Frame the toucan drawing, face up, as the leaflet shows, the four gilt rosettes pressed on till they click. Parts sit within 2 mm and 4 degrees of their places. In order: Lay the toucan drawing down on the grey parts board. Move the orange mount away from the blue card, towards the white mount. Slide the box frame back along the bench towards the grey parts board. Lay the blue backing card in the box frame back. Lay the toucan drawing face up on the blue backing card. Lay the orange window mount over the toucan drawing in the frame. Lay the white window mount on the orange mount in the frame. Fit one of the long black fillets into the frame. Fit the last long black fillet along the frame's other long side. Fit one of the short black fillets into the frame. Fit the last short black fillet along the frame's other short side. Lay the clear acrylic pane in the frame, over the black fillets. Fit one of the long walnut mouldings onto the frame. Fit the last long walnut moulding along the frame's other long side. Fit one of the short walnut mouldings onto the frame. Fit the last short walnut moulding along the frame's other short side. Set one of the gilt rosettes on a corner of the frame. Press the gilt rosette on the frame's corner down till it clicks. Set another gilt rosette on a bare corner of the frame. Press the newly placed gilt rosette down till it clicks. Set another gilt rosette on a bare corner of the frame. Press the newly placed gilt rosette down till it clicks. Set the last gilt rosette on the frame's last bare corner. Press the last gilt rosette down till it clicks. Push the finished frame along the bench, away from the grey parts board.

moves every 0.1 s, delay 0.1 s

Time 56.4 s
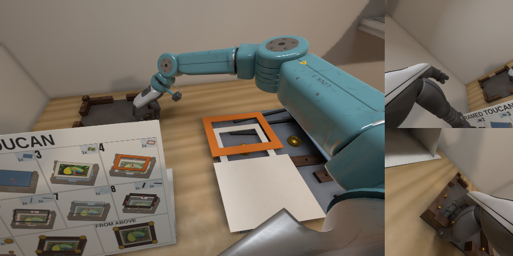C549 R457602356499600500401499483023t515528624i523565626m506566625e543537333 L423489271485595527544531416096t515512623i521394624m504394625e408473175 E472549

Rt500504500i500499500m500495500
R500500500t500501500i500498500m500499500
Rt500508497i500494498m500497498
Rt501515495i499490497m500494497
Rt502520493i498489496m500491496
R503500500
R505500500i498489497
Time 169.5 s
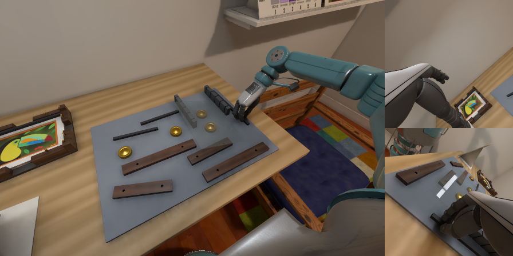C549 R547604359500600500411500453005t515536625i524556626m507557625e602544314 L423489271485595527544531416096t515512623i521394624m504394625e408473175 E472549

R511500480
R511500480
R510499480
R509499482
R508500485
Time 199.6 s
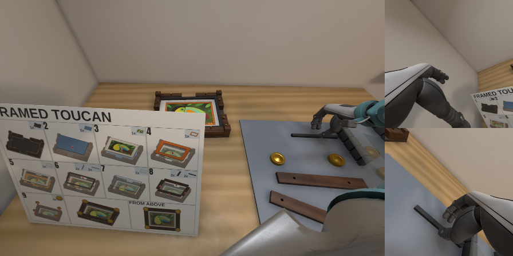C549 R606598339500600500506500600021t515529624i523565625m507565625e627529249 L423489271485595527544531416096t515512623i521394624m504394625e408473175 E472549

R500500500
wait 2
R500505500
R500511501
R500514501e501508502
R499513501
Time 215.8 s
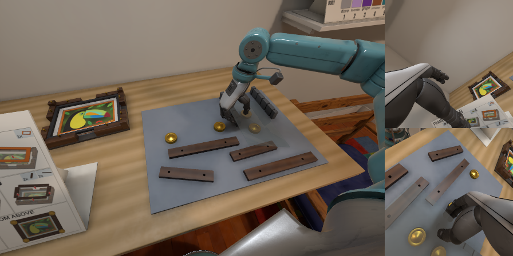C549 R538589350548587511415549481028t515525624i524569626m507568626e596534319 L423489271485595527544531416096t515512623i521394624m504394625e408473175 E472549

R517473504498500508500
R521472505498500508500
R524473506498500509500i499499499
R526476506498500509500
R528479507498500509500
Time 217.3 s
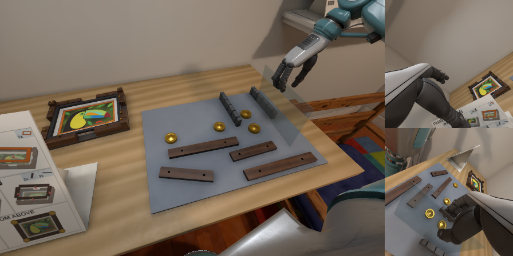C549 R571566357510599502403510478028t515525624i524568626m507569626e613532302 L423489271485595527544531416096t515512623i521394624m504394625e408473175 E472549

hold
R498500500t500505500i500493499m500494499
R496500500
R494500499
R494500499t500504500i499495500m500495500
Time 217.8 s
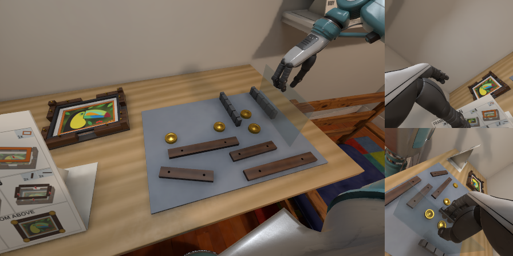C549 R570566357511599502403511477019t516529624i524563625m507564625e613532302 L423489271485595527544531416096t515512623i521394624m504394625e408473175 E472549

R495500499t500503500
R496500499t499503500i500496500m500496500
R496500499t499504500i500495500m500495500
R497500499t500504500i500495500
Rt500504500i500495500m500495500
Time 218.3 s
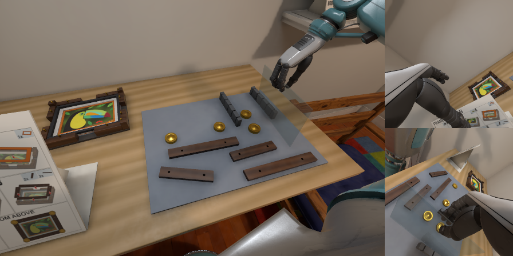C549 R568566357511599502403511477007t515535624i524556626m507557625e613532303 L423489271485595527544531416096t515512623i521394624m504394625e408473175 E472549

Rt500504500i500495500m499495500
R500500500t500504500i500495500m499495500
Rt500504500
Rt500505499i499497499m500499499
Rt501512495i498495497m500496497
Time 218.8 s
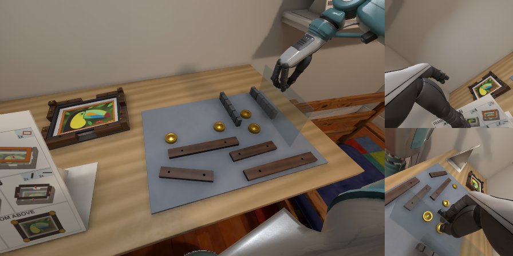C549 R568566357511599502403511478000t515537625i524552626m506552626e613532303 L423489271485595527544531416096t515512623i521394624m504394625e408473175 E472549

Rt502519492i497492496m499493495
Rt502519492i497491496m499492496
Ri498490496m499491496
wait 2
R500496500i497490496
R500490500
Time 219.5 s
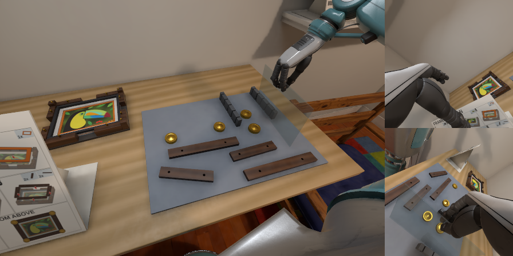C549 R568566357511599502403511478000t515539624i525552625m506552625e613532303 L423489271485595527544531416096t515512623i521394624m504394625e408473175 E472549

R500480500
R500471500
R499465500
R499464500
R499472500
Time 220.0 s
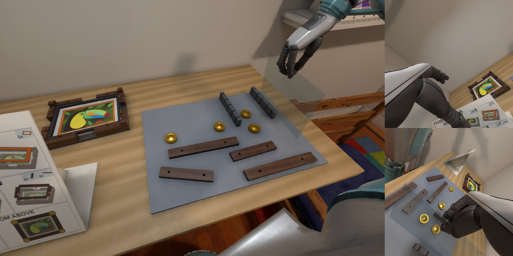C549 R567551357510599502403511478000t515539624i524552625m506552625e610529306 L423489271485595527544531416096t515512623i521394624m504394625e408473175 E472549

R500482500
R500491500
hold
R500499500
hold
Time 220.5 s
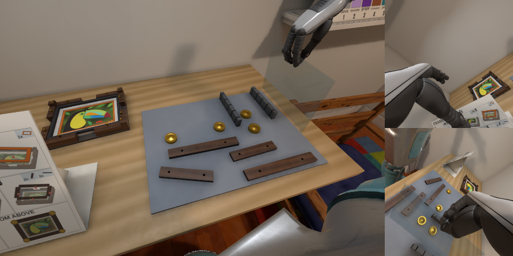C549 R568546357511599502403511478000t515539624i524552625m506552625e608528308 L423489271485595527544531416096t515512623i521394624m504394625e408473175 E472549

B501501501
B505505509
B514513523
B523522538
B531530551
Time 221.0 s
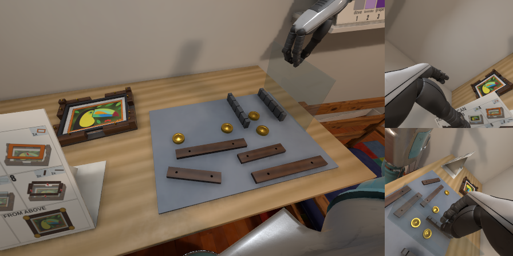C549 R567546357510599502403510478000t515539624i524552625m506552625e611528306 L423489271485595527544531416096t515512623i521394624m504394625e409473176 E472549

B537537562
B540540568
B540541569
B538539566
B535535560
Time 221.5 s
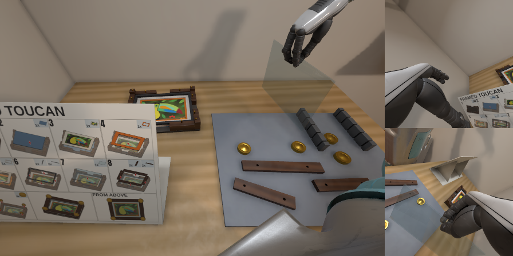C549 R568546357511599501403511477000t515539624i524552625m506552625e609528308 L423489271486595527544531416096t515512623i521394624m504394625e409473175 E472549

B529529549
B521521536
B512511520
hold
hold
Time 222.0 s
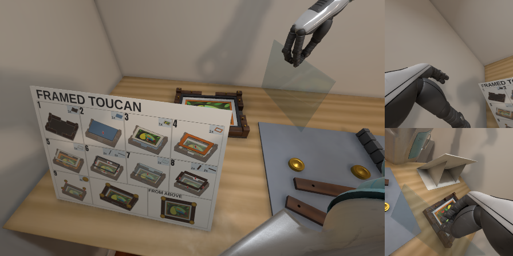C549 R568546357511599502403511477000t515539624i524552625m506552625e609528308 L423489271486595527544531416096t515512623i521394624m504394625e409473175 E472549

hold
hold
hold
hold
hold
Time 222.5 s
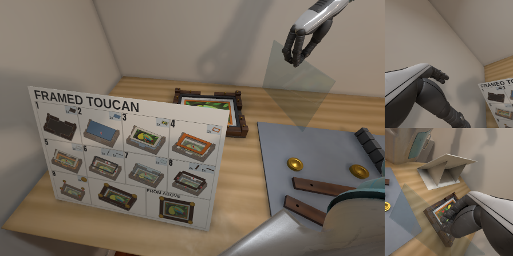C549 R568546357511599502403511478000t515539624i524552625m506552625e609528308 L423489271485595527544531416096t515512623i521394624m504394625e408473175 E472549

R496500500500503500500
R491500501500507500500
R485501502500512500500
R480502503500517500500
R477502504500519500500t501518493
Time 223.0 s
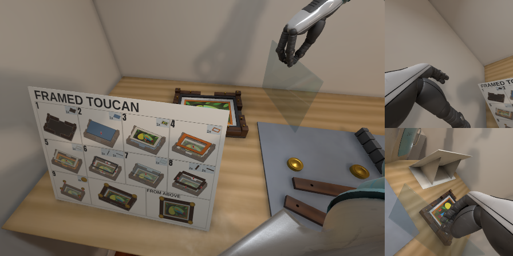C549 R563546357511599500401511490000t515539624i524552625m506552625e609528308 L423489271485595527544531416096t515512623i521394624m504394625e408473175 E472549

R477502504500519501500
R477502503501519501500
R477502503501519501500
R476502503501519501500
R476502504500519501500
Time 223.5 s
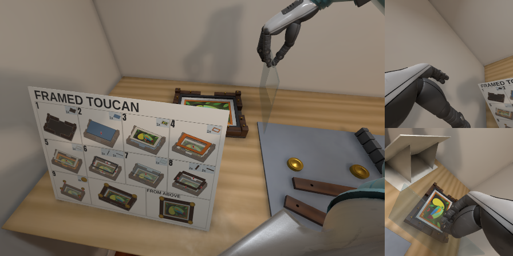C549 R549548359510599497405510528000t515539624i524552625m506552625e609529308 L423489271485595527544531416096t515512623i521394624m504394625e408473175 E472549

R477502503500519500500
R477502503500519500500
R477502503500519501500
R477503503500519501500
R477503504501519500500
